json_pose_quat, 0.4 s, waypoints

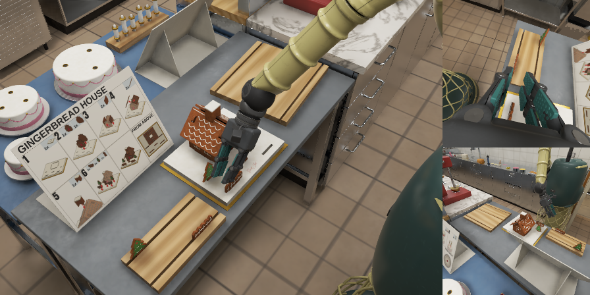R 575 221 171, -10 62 -78, 99 15 -1, 24. Camera 65 692 1082, 48 -44 -76, -68 -73 -1
{"arm": {"position": [0.575, 0.221, 0.171], "rotation": [0.253, -0.617, -0.714, -0.214], "gripper": 0.024}}

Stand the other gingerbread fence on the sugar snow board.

{"arm": {"position": [0.556, 0.306, 0.084], "rotation": [0.248, -0.617, -0.716, -0.213]}}
